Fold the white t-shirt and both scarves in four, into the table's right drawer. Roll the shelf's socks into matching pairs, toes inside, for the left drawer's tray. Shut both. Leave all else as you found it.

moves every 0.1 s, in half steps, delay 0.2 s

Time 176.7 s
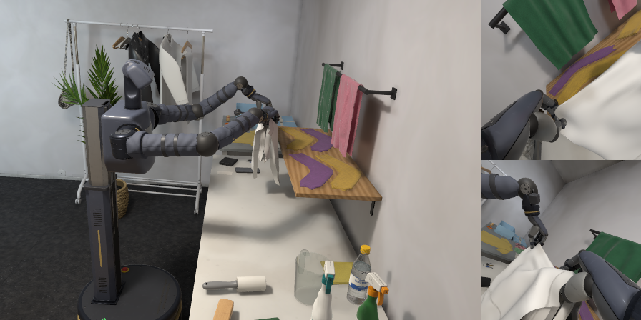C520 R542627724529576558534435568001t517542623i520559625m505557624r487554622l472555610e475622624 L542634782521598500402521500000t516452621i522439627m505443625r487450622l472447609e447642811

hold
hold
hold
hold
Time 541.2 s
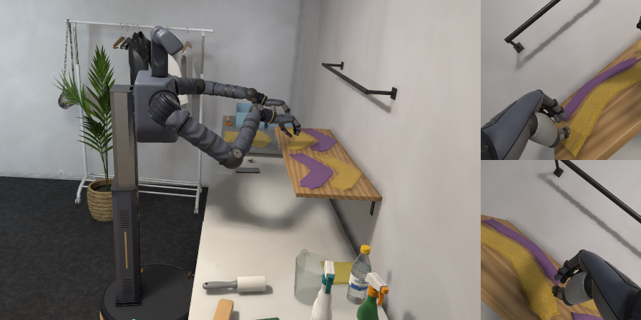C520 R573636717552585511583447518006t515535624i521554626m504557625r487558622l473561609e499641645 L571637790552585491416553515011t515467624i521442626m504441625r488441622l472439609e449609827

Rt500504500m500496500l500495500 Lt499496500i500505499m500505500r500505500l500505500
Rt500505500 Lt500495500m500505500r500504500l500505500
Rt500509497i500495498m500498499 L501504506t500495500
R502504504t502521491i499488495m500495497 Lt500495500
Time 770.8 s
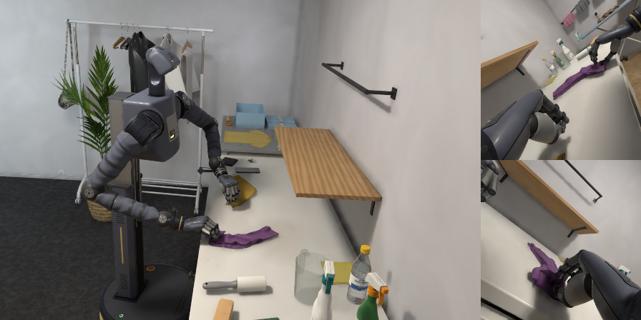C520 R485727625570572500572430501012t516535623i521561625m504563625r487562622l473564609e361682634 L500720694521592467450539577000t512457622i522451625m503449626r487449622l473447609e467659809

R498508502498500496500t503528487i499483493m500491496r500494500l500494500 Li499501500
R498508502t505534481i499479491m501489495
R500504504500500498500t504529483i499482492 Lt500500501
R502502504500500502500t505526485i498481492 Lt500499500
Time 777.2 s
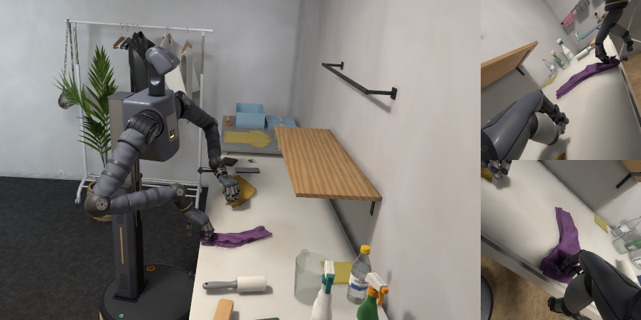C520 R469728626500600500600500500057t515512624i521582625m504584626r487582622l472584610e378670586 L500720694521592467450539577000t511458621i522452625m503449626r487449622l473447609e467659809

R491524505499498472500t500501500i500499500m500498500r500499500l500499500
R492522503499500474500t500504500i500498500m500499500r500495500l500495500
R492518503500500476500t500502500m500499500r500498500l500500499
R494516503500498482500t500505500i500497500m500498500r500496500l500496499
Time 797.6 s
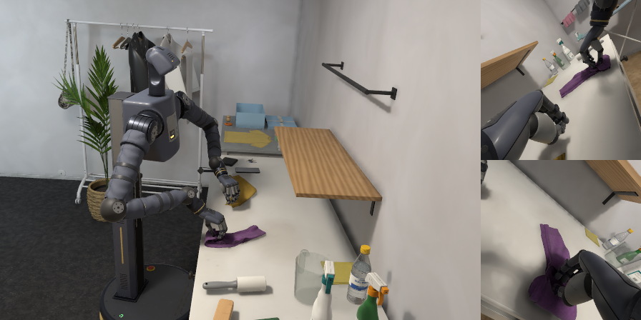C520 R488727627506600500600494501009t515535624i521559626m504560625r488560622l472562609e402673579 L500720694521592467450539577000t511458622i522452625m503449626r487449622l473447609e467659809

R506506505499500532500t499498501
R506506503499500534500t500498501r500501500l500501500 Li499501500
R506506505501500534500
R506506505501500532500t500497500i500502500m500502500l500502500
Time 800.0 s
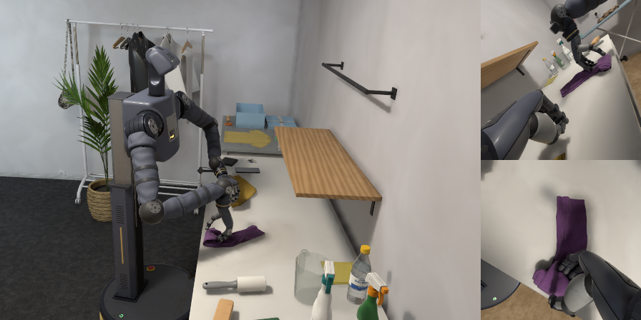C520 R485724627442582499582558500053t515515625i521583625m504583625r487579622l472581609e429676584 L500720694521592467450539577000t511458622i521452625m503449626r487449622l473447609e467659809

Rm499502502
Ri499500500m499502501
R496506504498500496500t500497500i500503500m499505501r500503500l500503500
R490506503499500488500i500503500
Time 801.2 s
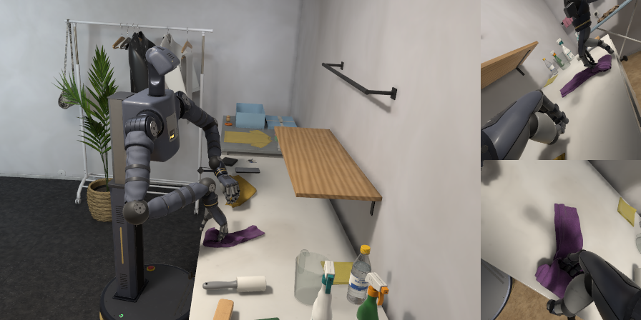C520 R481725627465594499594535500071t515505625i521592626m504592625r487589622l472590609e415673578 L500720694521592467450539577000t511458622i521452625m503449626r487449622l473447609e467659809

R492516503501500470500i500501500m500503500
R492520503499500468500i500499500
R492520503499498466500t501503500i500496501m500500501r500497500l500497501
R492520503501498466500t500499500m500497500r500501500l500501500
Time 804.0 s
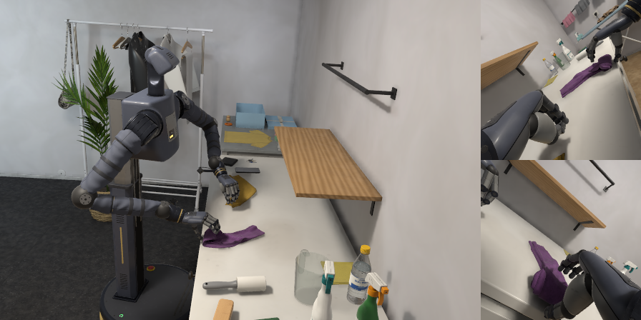C520 R480724627558581501581442499065t513501624i521579625m504581625r487578622l473579609e358675615 L499720694522592467451540577000t511458622i521452625m503449626r487449622l473447609e467659809

R508506497499502472500
R504510500499500472500e537522612
R506512501498498478500e531518553
R508514499e521516508
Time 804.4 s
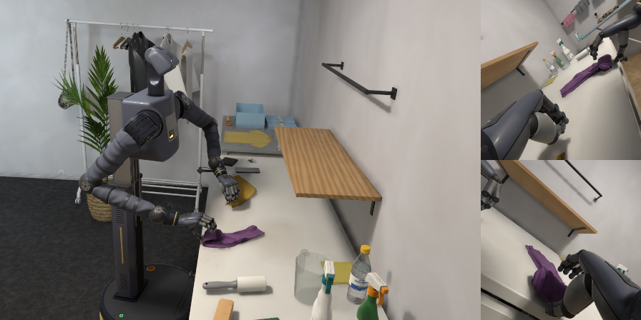C520 R478723627569572500572431499062t515503624i521579625m504581625r487577622l473579609e358678650 L499720695522592467451540577000t511458622i521452625m503449626r487449622l473447609e467659809

Re515514485
R512516501e514514479
R512518503e514516479
R512518501e514516481
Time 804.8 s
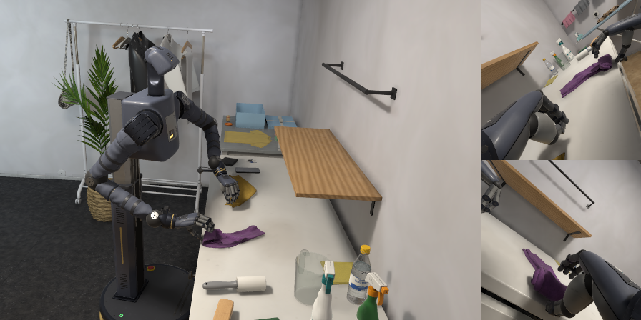C520 R477724626573568500568427499060t516505624i521579625m504581625r487577622l473579609e358678652 L499720694522592467451540577000t511458622i521452625m503449626r487449622l473447609e467659809

R512520501e514516481
R512520501e514516479
R512522501e514516479
R514520501e516516481
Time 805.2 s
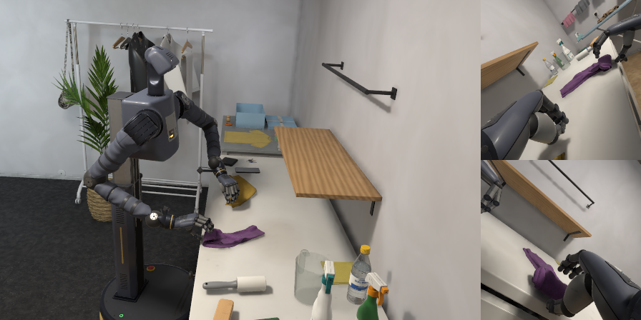C520 R476724626573568500568427499056t516509624i521579625m504581625r487577622l473579609e357678650 L499720694522592467451540577000t511458622i521452625m503449626r487449622l473447609e467659809

R514520501e518516484
R514522501e517518488
R512522501e517518490
R512522501e519518492
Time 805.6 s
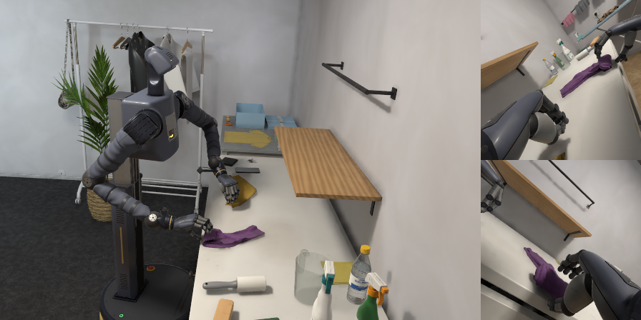C520 R475725626573568500568427500052t516513624i521579625m504581625r487577622l473579609e357677649 L499720694522592467451540577000t511458622i521452625m503449626r487449622l473447609e467659809

R514522501e519518490
Re519518488
R516520502
hold
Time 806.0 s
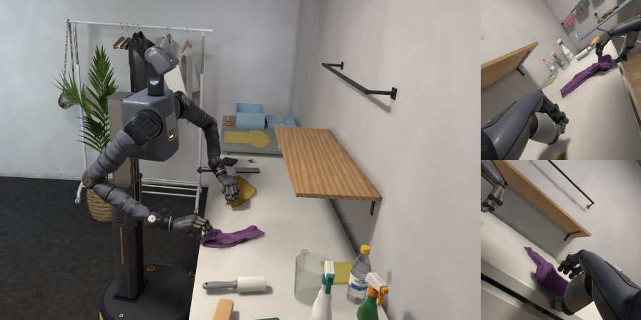C520 R475726626574568500568426500048t516517624i521579625m504581625r487577622l473579609e357677650 L499720694522592467451540577000t511458622i521452625m503449626r487449622l473447609e467659809

hold
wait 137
R512508501
R506500503r500501500
R502494502t499496501i500501500r500502500l500502500
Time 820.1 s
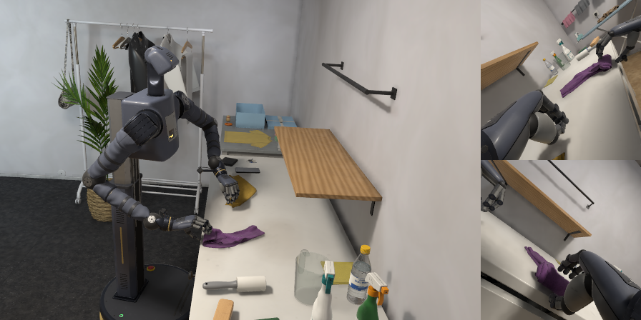C520 R474726626574568500568426500048t516517624i521579625m504581625r487577622l473579609e357677650 L499720694522592467451540577000t511458622i521452625m503449626r487449622l473447609e467659809

R498492502t499498500m500499500r500503500l500503500
R494492503
R493494505t499501500i500499500m499500500r500500499l500500499
R498498504t500506500i500497500m500499500r500499500l500499500
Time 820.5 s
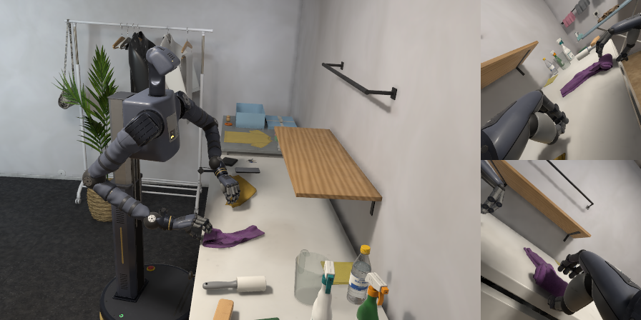C520 R475725626574567500567426500051t515514625i521579625m504581625r487580622l473582609e356676650 L500720694521592467450539577000t511458622i521452625m503449626r487449622l473447609e467659809

R502502502t500503500m500497500r500497500l500498500
R504506502t501510499i500495500r500498500
R504508504t500501500i500498500m500497500r500497500l500497500
R504508504t500505500i500497500
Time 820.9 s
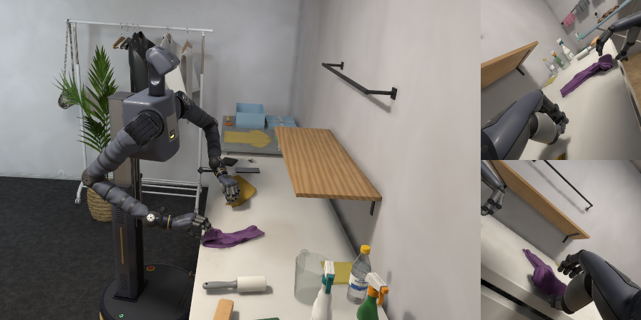C520 R474724626575566500566425501045t515518625i521577625m504579625r487578622l473581609e356676650 L500720694521592467450539577000t511458622i521452625m503449626r487449622l473447609e467659809

R504508504t499499500m500496500r500496500l500496500
R504508504t500503500i500497500m500499500
R502508504t500511498i500493499m500497499r500496500l500495500
R502508504t500501500i500499500m500499500r500497500l500497500
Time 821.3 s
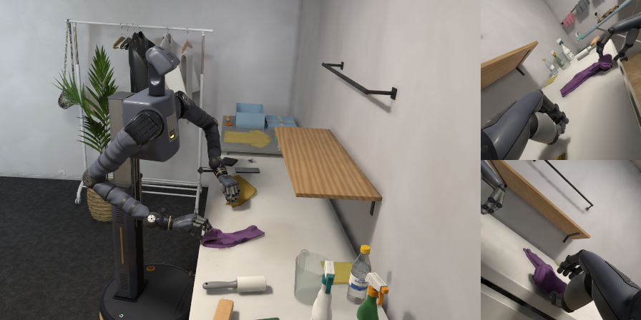C520 R475725626575566500566425501038t515521624i521574625m504575625r487575622l473577609e357677651 L500720694521592467450539577000t511458622i521452625m503449626r487449622l473447609e467659809

R502508502t501512497i500493498m500495499r500496500l500496500
R504508502t500498501i500499501m500498501r500497500l500497500
R504508502t500500501i500497501m500496501r500496500l500496500
R504506504m500496501l500497500
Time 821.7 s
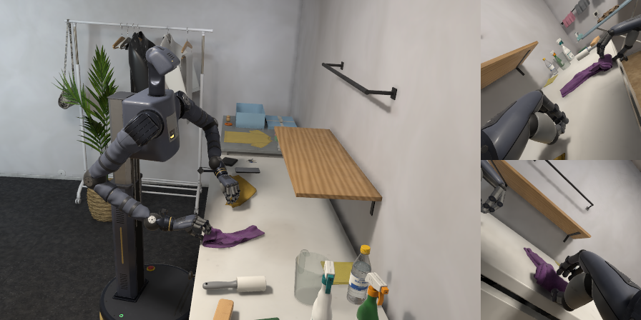C520 R475726626575566500566425501025t516530623i521568624m504572625r488570622l472573609e357678651 L500720694521592467450539577000t511458622i521452625m503449626r487449622l473447609e467659809

R502506504t500501501i500496500m500495500r500496500l500496500
R502508504t500502499m500498499r500495500l500495500
R504508502t501519494i500488497m500495498r500494500l500494500
R504506502t503533486i500482493m500491496r500494500l500495500
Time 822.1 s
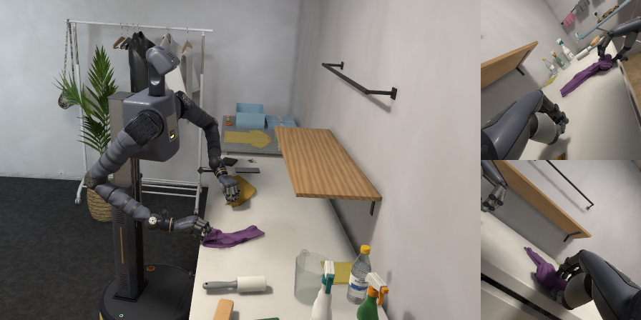C520 R476727626575566500566425501024t515528625i521565626m504567626r488566622l472568609e358678651 L500720694521592467450539577000t511458622i521452625m503449626r487449622l473447609e467659809

R504506504t505537482i499479491m500489496
R504506504t504528485l500498500
R504506504m501493498r500498500l500498500
R502506502t505527485i500480492m501493498r500498500l500498500
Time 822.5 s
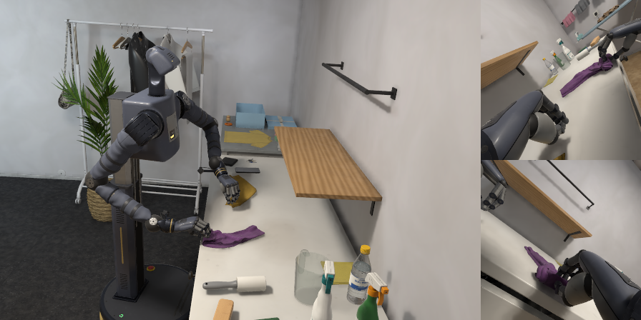C520 R477728626575566500566425501003t516542620i520560624m504561623r487560622l472562609e359679651 L500720694521592467450539577000t511458622i521452625m503449626r487449622l473447609e467659809

Rt505527485i501479492m501492498r500497500l500497500
Rm500491497
R502504504t505528485i501477491r500497500l500498500
Rt504529484m500490496r500497499l501498500
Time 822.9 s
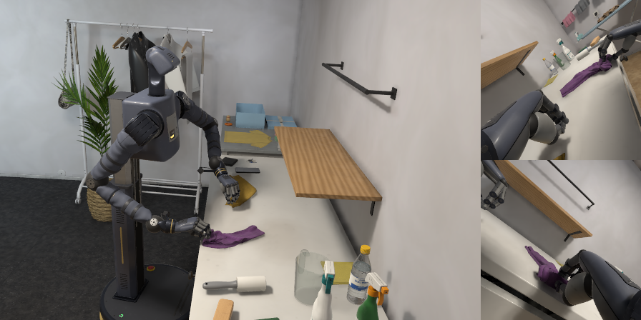C520 R477728626575566500566425501003t516543621i521560625m504561624r487559622l472560609e359679650 L500720694521592467450539577000t511458622i521452625m503449626r487449622l473447609e467659809

Ri496477490r500496499
R500504504t502530483i492479491m501489496l500498500
Ri494477491l500498500
Rt506530483i502475490
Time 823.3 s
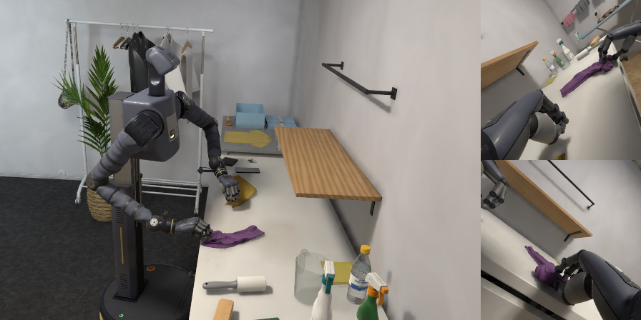C520 R477728626575566500566425501002t516543621i521560625m504560624r487556622l473557609e360679651 L500720694521592467450539577000t511458622i521452625m503449626r487449622l473447609e467659809

Rm500490496r500498500
Rt505531482i500474488m500489495r500497500l500499500
Rt504532482l500499500
hold
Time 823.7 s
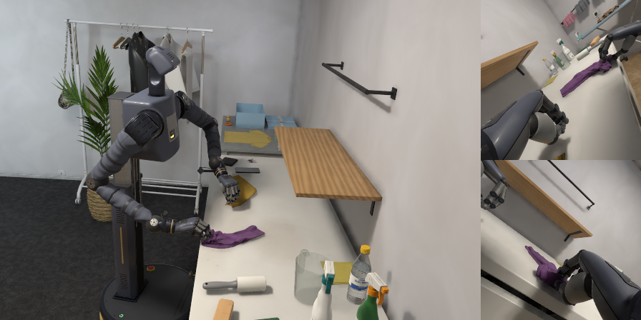C520 R477728626575566500566425501002t517543621i523559626m504560625r487555622l473556609e360679651 L500720694521592467450539577000t511458622i521452625m503449626r487449622l473447609e467659809

Rm501489495l500499500
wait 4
R500504502
R498504502
hold
R500504504
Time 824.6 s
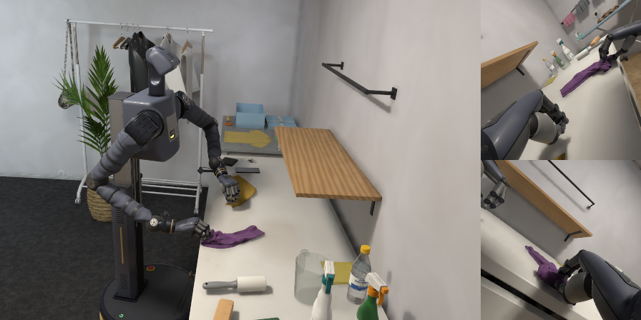C520 R477729626575566500566425501001t516543622i520560626m504559625r487554622l472554609e359679651 L500720694521592467450539577000t511458622i521452625m503449626r487449622l473447609e467659809

hold
hold
R494500501499500506500
R486496501499500512500
R482494502501500514500
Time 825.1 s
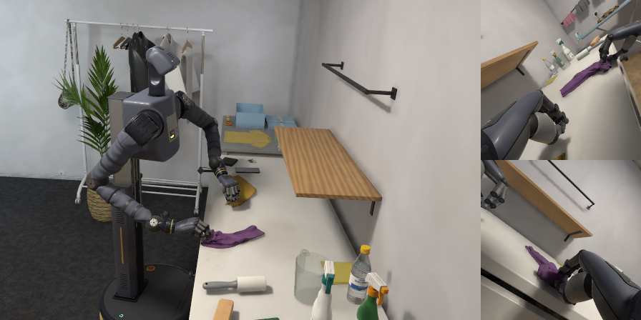C520 R476729626574568500568426501002t516543622i520560626m504559625r487554622l472554609e359679650 L500720694521592467450539577000t511458622i521452625m503449626r487449622l473447609e467659809

R484494502501500514500
R488494501498500516500m501488495
R490492501498500518500t505532481
R492490501500498524500
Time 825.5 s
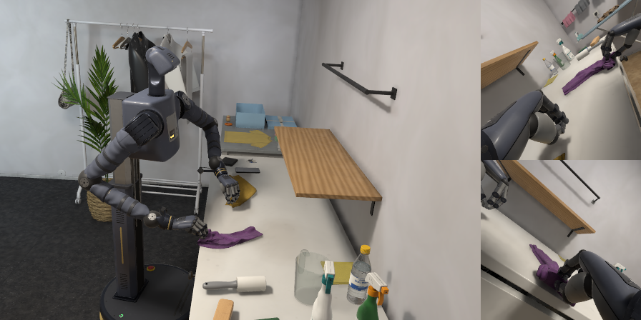C520 R473727626566575500575434501002t516543622i520560626m504559625r487553622l472554609e353675642 L500720694521592467450539577000t511458622i521452625m503449626r487449622l473447609e467659809

R494488501499496528500l500499500
R496486500499496530500r500498500
R498488500499496532500
R502488502499496534500
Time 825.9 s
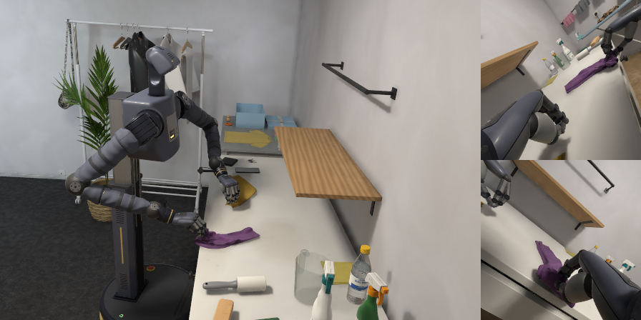C520 R470724625550586501586450503001t516543622i520560626m505558625r487553622l472553609e353668611 L500720694521592467450539577000t511458622i521452625m503449626r487449622l473447609e467659809

R506488505497496534500
R510488505497496534500t504533481
R512490505495496532500
R518490504495494532500i500473489
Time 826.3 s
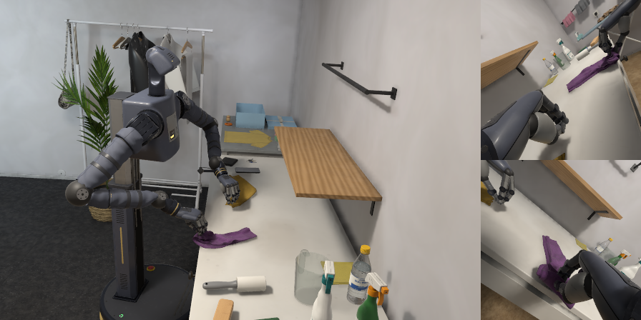C520 R470722625528596502596472506001t516543622i520560626m505558625r487552622l472553609e370661582 L500720694521592467450539577000t511458622i521452625m503449626r487449622l473447609e467659809

R522490504495494534500i500473488
R526490505497494534500t504534480m500489495
R527494507497494534500i500473488r501498499l500499500
R527496507495494534500m500489495
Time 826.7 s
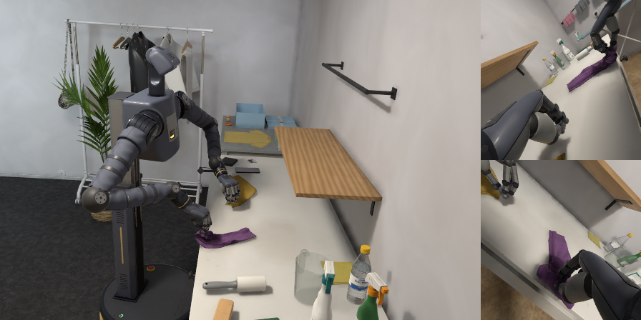C520 R473719626504600500599496512001t516542623i519559626m505558625r487552622l472553609e389662573 L500720694521592467450539577000t511458622i521452625m503449626r487449622l473447609e467659809

R527500507495494532500
R527502507495494532500t504535480
R525506508493492531500m500489495r500499500
R525506508493492529500
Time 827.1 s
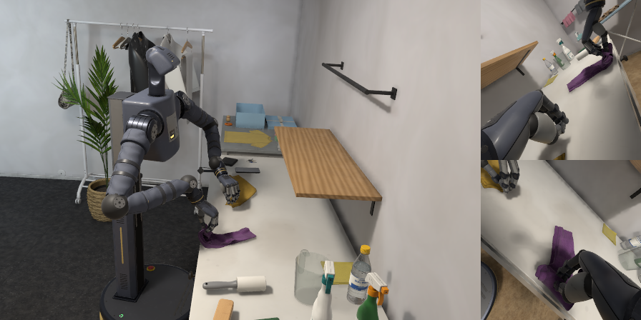C520 R477718626481598496597520516001t517542623i521559627m504557625r488551622l472552609e405667574 L500720694521592467450539577000t511458622i521452625m503449626r487449622l473447609e467659809

R525508508493492529500t504536479i498473488m500488495
R525510508493490529500
R525510508493490529500l500499500
R523510508493492529500i498472487r500498500
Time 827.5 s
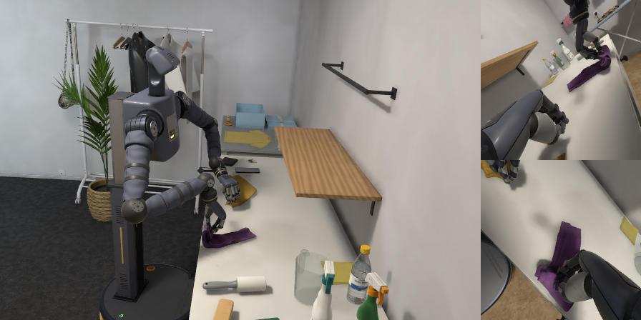C520 R482719626460591490589541521001t517542623i521559627m503557625r488551622l472552609e421673579 L500720694521592467450539577000t511458622i521452625m503449626r487449622l473447609e467659809

R523512510493492529500
R521514510493492527500
R521516508492494523500t504537478
R519518508492494523500
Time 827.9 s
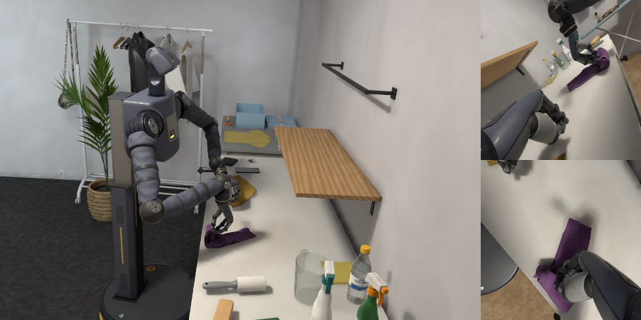C520 R486720627443580482576560523001t517541623i521558627m503556625r487550622l472551609e435675585 L500720694521592467450539577000t511458622i521452625m503449626r487449622l473447609e467659809

R517518508492494523500
R513516507492494521500
R511514507492496519500e522484496
R506508505495498514500
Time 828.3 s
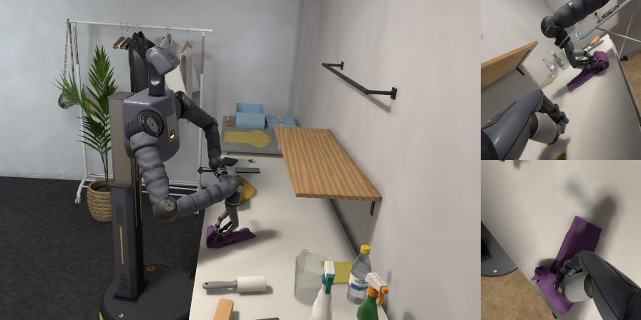C520 R489723628431568475564573523001t517542623i521558627m503556625r487550622l472551609e445676592 L500720694521592467450539577000t511458622i521452625m503449626r487449622l473447609e467659809

R502504504
hold
hold
hold
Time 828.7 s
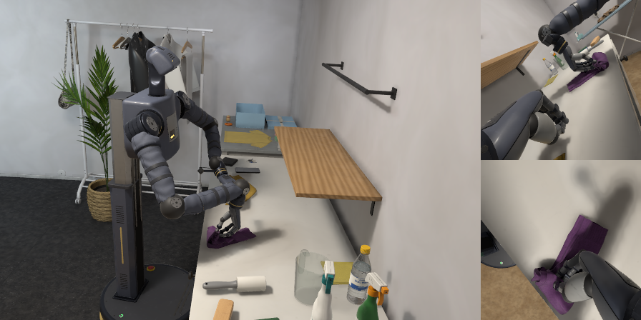C520 R490724628427563473559578521001t517542623i521558627m503556625r487550622l472551609e448675593 L500720694521592467450539577000t511458622i521452625m503449626r487449622l473447609e467659809

hold
hold
R502502502505500490500t503534481i498475489m502490495r500500499
R504500504508498481500t501519491i499485493m502495497r500504499l500504500
R504500504508498479500t498500499i499496497m501501499r500508500l500506500
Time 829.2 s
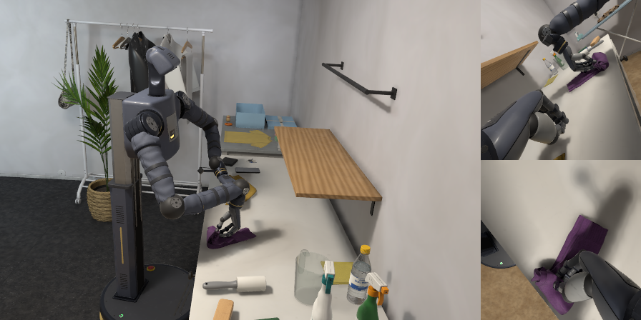C520 R490724628429566474562575523001t517542623i521558627m503556625r487550622l472551609e447675592 L500720694521592467450539577000t511458622i521452625m503449626r487449622l473447609e467659809

R504500504508500479500t497494501i499501499m500502500r500509500l500508500
R504502504508502479500t497490501i500503499m500504500r500508500l500507500
R506502505508500477500t498491501m500504500r500505500l500507500
R505504507510500475500t499491501i500505500m500505500r500505500l500507500
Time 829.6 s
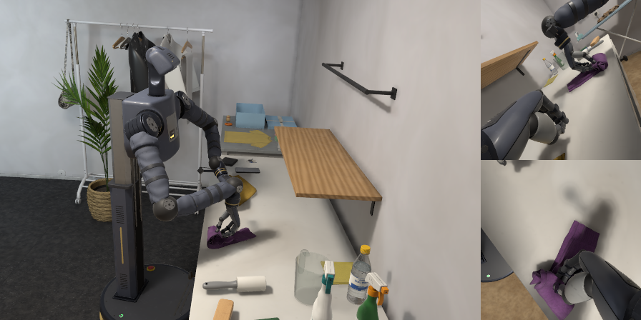C520 R491724629441578478573563527008t515536624i521559625m504559625r487559622l472559609e441675588 L500720694521592467450539577000t511458622i521452625m503449626r487449622l473447609e467659809

R507504507511500473500t500496500r500504500
R508504505511500473500i500503500m500503500r500504500l500504500
R508504505511500473500t501498500i500503500m500503500r500504500l500504500
R508504505511500473500i500503500m500503500
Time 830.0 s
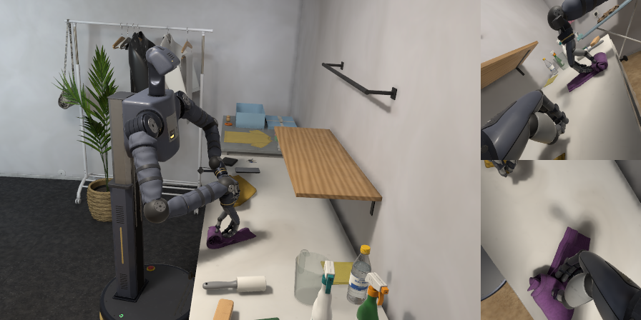C520 R493725630458589484584545531020t515528624i521564625m504564625r487564622l472566609e433674584 L500720694521592467450539577000t511458622i521452625m503449626r487449622l473447609e467659809

R505506507511500473500t500497500i500504500m500503500r500503500l501504500
R505504507511500471500
R504504504511498471500t500498500i500502500m500502500r500502500
R502504504513498471500l500501500
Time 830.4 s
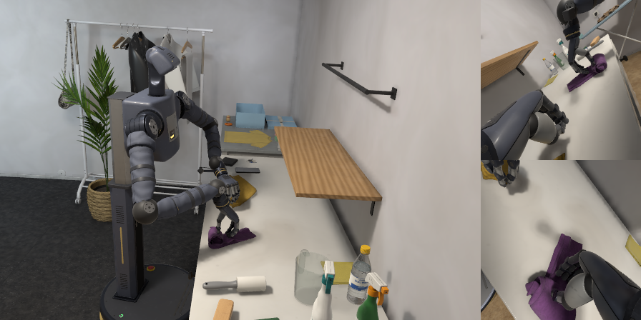C520 R496725630478597492591523534027t515526624i521568625m504567625r487568622l473570609e423674580 L500720694521592467450539577000t511458622i521452625m503449626r487449622l473447609e467659809

R499504506513498471500t500498500i500502500m500502500r500502500l500502500
R500504504511498471500
R500504504511498471500t500498500i500502500m500502500r500502500l500502500
R498504504511498473500
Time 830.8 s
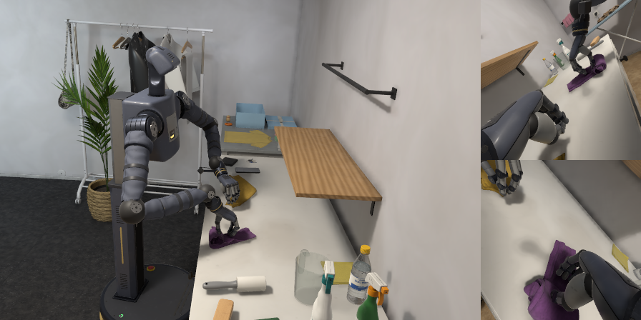C520 R497725631500600500593500536031t515524624i521570625m504569625r487570622l473572609e412672578 L500720694521592467450539577000t511458622i521452625m503449626r487449622l473447609e467659809

R495502506510498477500t500498500i500502500m500502500r500502500l500502500
R496492504508496479500t500498500
R498484504508496483500t500497500i500502500m500502500r500502500l500502500
R497476506508496485500t501497500m500502500r500502500
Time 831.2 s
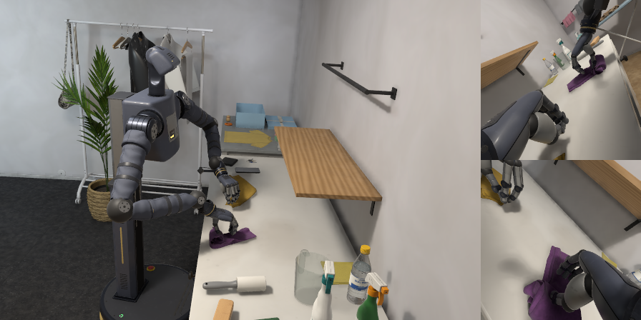C520 R497724631519598507591480537035t515522624i521572625m504571625r487572622l473574609e403671577 L500720694521592467450539577000t511458622i521452625m503449626r487449622l473447609e467659809

R497472506508496483500i500502500m500502500r500502500l500502500
R498472504508496483500t500499500m500502500r500502500
R496474504508496485500t500499500i500502500m500502500r500502500l500503500
R494478501508496485500m500502500r500502500
